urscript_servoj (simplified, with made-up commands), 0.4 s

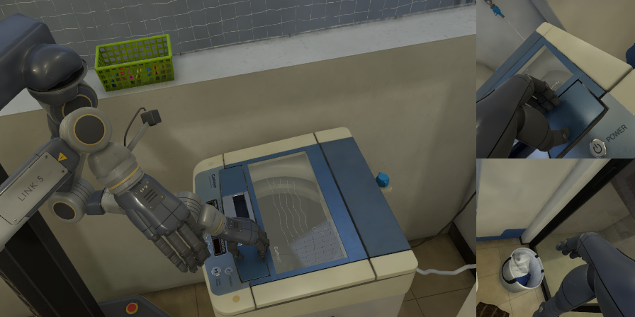R joints 0 108 -79 81 69 -98 78, 487 81 1288, 0 0 -100, 100 0 0, 96, tips 15 -12 123, 21 106 124, 4 106 125, -13 107 122, -28 104 102. L joints 74 -14 -51 96 -22 -43 16, 440 325 874, 11 8 -99, -81 -56 -14, 38, tips 15 -21 125, 21 -74 125, 4 -74 125, -12 -74 122, -27 -76 109. Torso joints 725. Camera 876 -195 1929, -45 54 -71, 82 57 -8
right: servoj([-0.0083, 1.8796, -1.3790, 1.4163, 1.2059, -1.7043, 1.3665])
right: rq_move(0)
right: set_thumb([0.015, -0.012, 0.123])
right: set_index([0.021, 0.106, 0.124])
right: set_middle([0.004, 0.106, 0.125])
right: set_ring([-0.013, 0.107, 0.122])
right: set_little([-0.028, 0.104, 0.102])
left: servoj([1.3001, -0.2484, -0.8863, 1.6831, -0.3822, -0.7590, 0.2711])
left: rq_move(155)
left: set_thumb([0.015, -0.021, 0.125])
left: set_index([0.021, -0.074, 0.125])
left: set_middle([0.004, -0.074, 0.125])
left: set_ring([-0.012, -0.074, 0.122])
left: set_little([-0.027, -0.076, 0.109])
set_torso([0.725])

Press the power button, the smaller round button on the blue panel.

right: servoj([-0.0082, 1.8827, -1.3766, 1.4215, 1.2078, -1.7083, 1.3704])
left: servoj([1.2701, -0.4661, -0.8355, 1.7852, -0.5605, -0.5819, 0.2769])
left: rq_move(149)
left: set_thumb([0.016, -0.019, 0.124])
left: set_index([0.021, -0.074, 0.126])
